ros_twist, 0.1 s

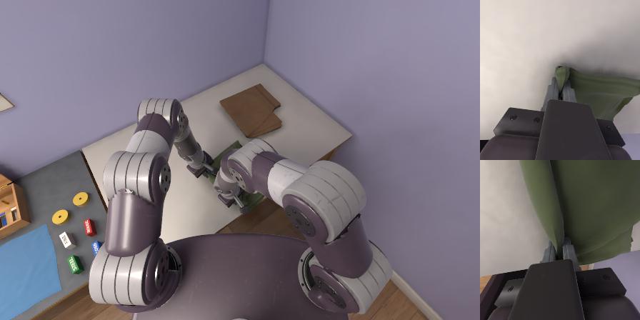R 365 17 798, 14 -14 -98, 70 -69 20, 16. L 486 143 799, 14 -14 -98, 70 -69 20, 12. Base. Head 0 58. Camera 10 2 1664, 53 0 -85, 0 -100 0

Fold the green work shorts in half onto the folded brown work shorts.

right_twist: {linear: {x: 0.017, y: -0.008, z: 0.041}, angular: {x: -0.09, y: -0.04, z: 0.01}}
right_gripper: {position: 0.009}
left_twist: {linear: {x: 0.011, y: 0.000, z: 0.046}, angular: {x: 0.00, y: 0.00, z: 0.00}}
left_gripper: {position: 0.006}
cmd_vel: {linear: {x: 0.000, y: 0.000}, angular: {z: 0.00}}
head: {pan: 0.00, tilt: 0.00}
